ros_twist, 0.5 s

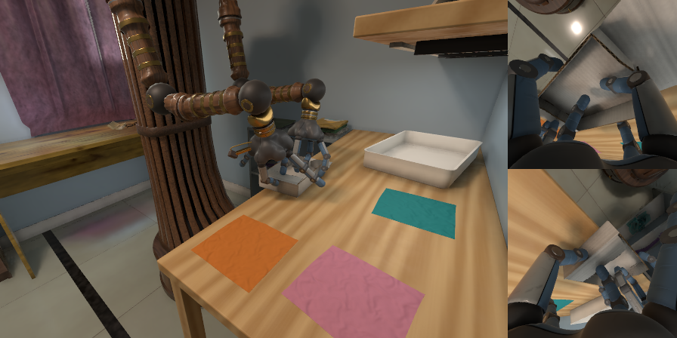R 607 -81 855, -3 40 -91, -9 91 40, 29, tips 0 -25 179, 146 0 158, -1 24 178, -143 0 160. L 592 74 827, 2 -29 -96, -9 95 -29, 33, tips 0 32 176, 80 0 178, 0 -20 179, -81 0 179. Base. Camera 1010 -642 1178, -62 68 -40, 75 66 -4

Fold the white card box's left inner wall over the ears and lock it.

right_twist: {linear: {x: 0.000, y: 0.004, z: -0.011}, angular: {x: -0.14, y: 0.00, z: 0.00}}
right_gripper: {position: 0.034}
right_thumb: {thumb_x: 0.000, thumb_y: 0.000, thumb_z: 0.000}
right_index: {index_x: 0.000, index_y: 0.000, index_z: 0.000}
right_middle: {middle_x: 0.002, middle_y: 0.001, middle_z: 0.001}
right_ring: {ring_x: 0.000, ring_y: 0.000, ring_z: 0.000}
left_twist: {linear: {x: 0.000, y: -0.002, z: -0.002}, angular: {x: 0.00, y: 0.00, z: 0.00}}
left_gripper: {position: 0.038}
left_thumb: {thumb_x: 0.000, thumb_y: 0.000, thumb_z: 0.000}
left_index: {index_x: 0.000, index_y: 0.000, index_z: 0.000}
left_middle: {middle_x: 0.000, middle_y: 0.000, middle_z: 0.000}
left_ring: {ring_x: 0.000, ring_y: 0.000, ring_z: 0.000}
cmd_vel: {linear: {x: 0.000, y: 0.000}, angular: {z: 0.000}}
